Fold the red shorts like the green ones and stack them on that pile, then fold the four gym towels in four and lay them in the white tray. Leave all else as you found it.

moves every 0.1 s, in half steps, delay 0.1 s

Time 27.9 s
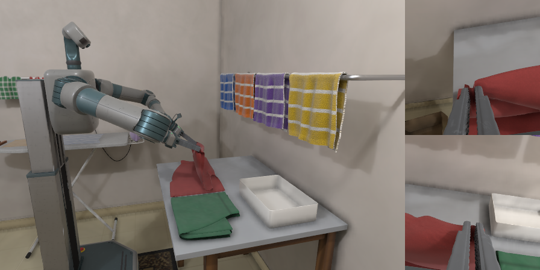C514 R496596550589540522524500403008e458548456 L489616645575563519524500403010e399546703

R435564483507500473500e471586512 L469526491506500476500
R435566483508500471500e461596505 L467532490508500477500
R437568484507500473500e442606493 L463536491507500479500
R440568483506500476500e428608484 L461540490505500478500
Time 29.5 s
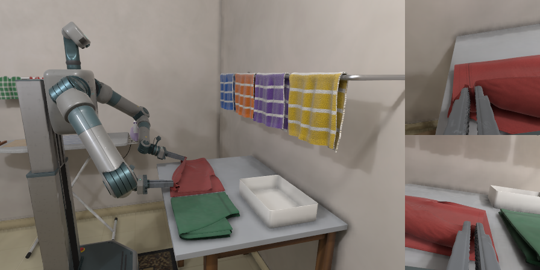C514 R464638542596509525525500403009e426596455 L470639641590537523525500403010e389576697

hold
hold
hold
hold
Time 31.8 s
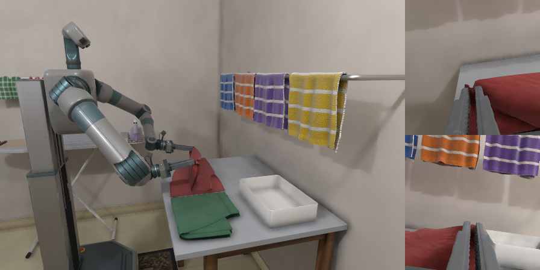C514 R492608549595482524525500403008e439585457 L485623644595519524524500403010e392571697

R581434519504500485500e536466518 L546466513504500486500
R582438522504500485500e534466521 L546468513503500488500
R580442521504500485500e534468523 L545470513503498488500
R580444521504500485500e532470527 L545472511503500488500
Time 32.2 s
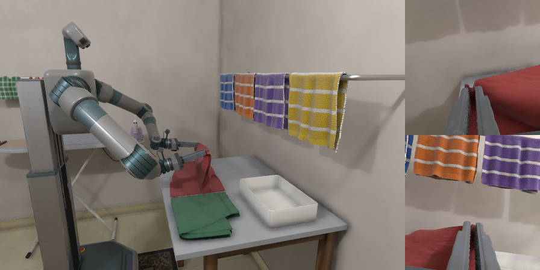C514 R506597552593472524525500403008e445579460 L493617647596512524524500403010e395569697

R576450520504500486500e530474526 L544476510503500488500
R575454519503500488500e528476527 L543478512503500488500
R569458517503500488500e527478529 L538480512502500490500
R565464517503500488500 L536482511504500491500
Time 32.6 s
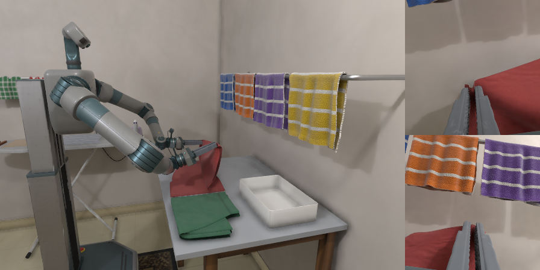C514 R520589556590464523525500403008e450575464 L501613648597505525525500403010e397568695

R557470514502500490500 L534486508503500493500
R549476512501500492500 L529488508502500494500
R532482507 Le514492493
L507496503
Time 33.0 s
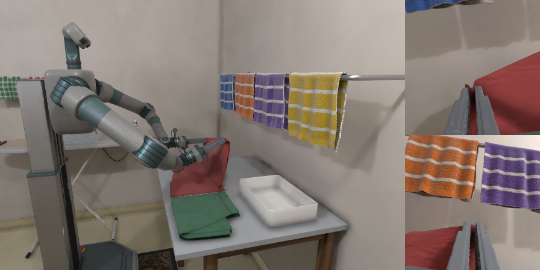C514 R530584558588458523525500403008e453573469 L507610650597500524524500403010e400568693

hold
R498500499
hold
hold
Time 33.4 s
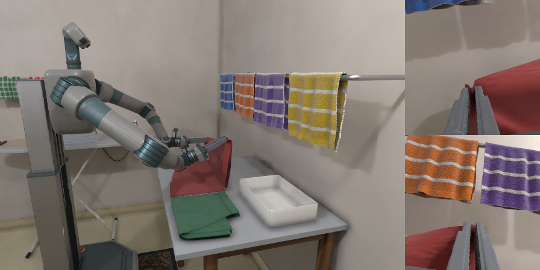C514 R531583558588458523525499403008e453573470 L508610650597500524524500403010e400567693

hold
R486514496499502502500 L490506498
R473526493499502506500 L481512494499500502500
R460538487498500510500e489508485 L471520492e496504500
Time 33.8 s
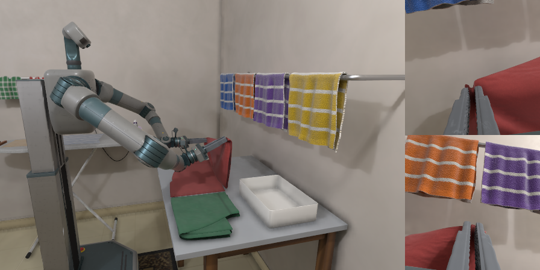C514 R530584558588459522524499403008e453573470 L507610650597500524524500403010e400567693

R452544486497500512500e488508482 L466524492498498504500
R445550485496500514500e485510478 L465528491498498504500
R439558485496500514500e481518479 L463530491498498506500
R436562481496500515500e477520477 L461532490498500506500
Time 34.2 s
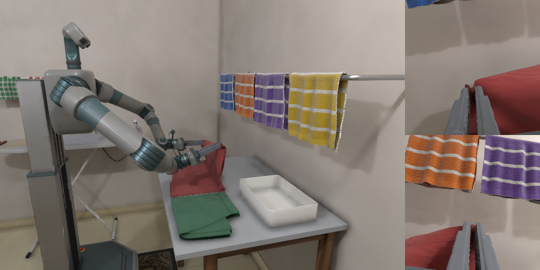C514 R522592556591466523524500403008e451575467 L502614649597503525525500403010e399569693

R433564480496500515500e477520477 L458532491498500506500
R430568481497500516500e475522478 L456534490499500508500
R427570482497500518500e474524480 L456536490498500510500
R425574481496500520500e472522479 L459538489496500514500
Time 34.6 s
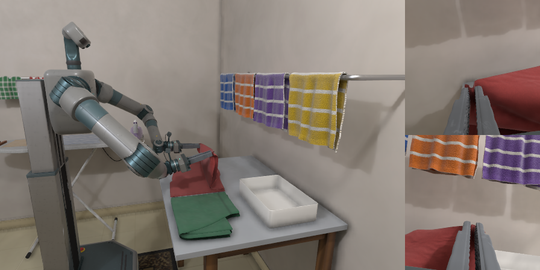C514 R511603553594476524525500403008e446579463 L495620647597507525525500403010e396571694

R424574478494500524500e473520477 L461540490495500517500
R424576478493500527500e475516478 L461542490493500521500
R426576479492500529500e475516478 L461542490494500524500
R427576482492500529500e476514481 L463542491494500524500
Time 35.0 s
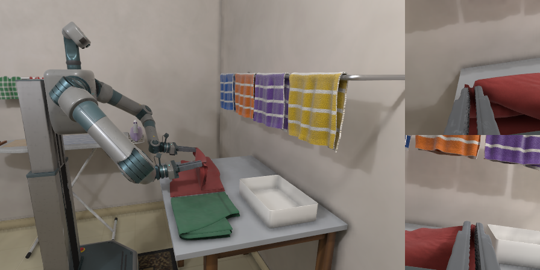C514 R498615550596490524525500403008e441583459 L489626645595518524525500403010e394572695

R430574481493500527500e477516483 L465542489495500522500
R434572482494500524500e478516486 L467540490493500521500
R440570483494500519500e478518491 L469540491494500519500
R445564485496500515500e478520495 L471536492494498519500
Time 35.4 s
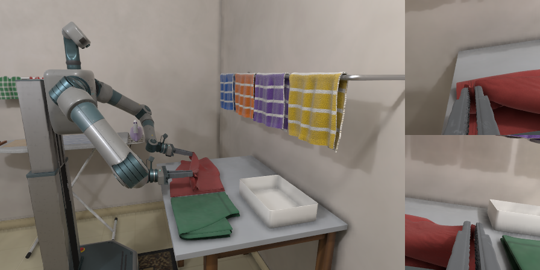C514 R487628547597506525525500403008e437586456 L483633644592531523525500403010e393572696

R450562485496502514500e480518496 L473536493497500518500
R457556488496502514500 L476532494496500515500
R463548491497500512500 L480528496496500514500
R475532493 L486518496
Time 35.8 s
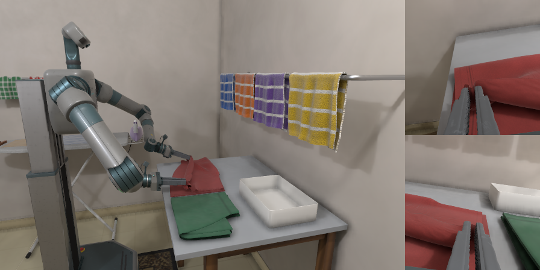C514 R479638545596515524524500403008e433590455 L479639643589541523525500403010e392572697

R486516496498500504500 L492510499
hold
hold
hold
hold
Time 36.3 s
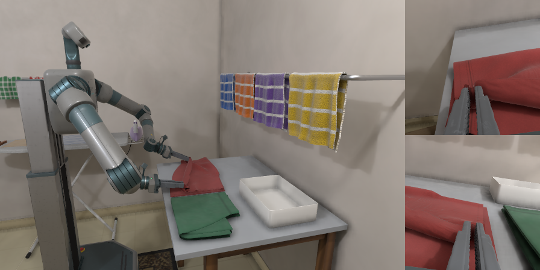C514 R476640544595518524524500403008e431591455 L478641643587543522525500403010e392572697

R497500497500500500510 L497500501500500500510
R495502496501500498525 L497500503500500500523
R496502494 L494500504
R496502494500500500517 L494500504500500500517
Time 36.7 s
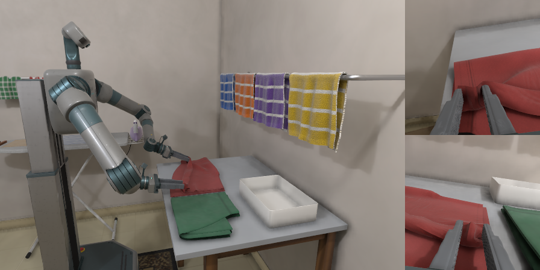C514 R476640544596517524524500403033e431591455 L477641643587544522525500403033e391572697

R496500494 L492502503
R494500493500500500503 L490502502500500500503
R482500492499500502500 L478498499499500502500
R468498488498500506506 L465494496501500503506
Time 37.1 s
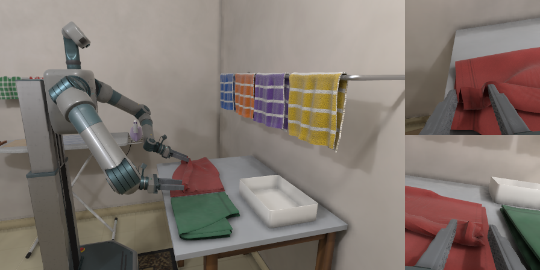C514 R476640543596517524524500403054e431591454 L476641644587544522525500403054e391572698

R452494484499498508500e494492482 L451490492500500504500e487492514
R442488482498498510500 L442486488499500506500e487490516
R439482480496500514500 L436480488496500509500e486484518
R438478482494500519500 L433476484497500512500e487482520
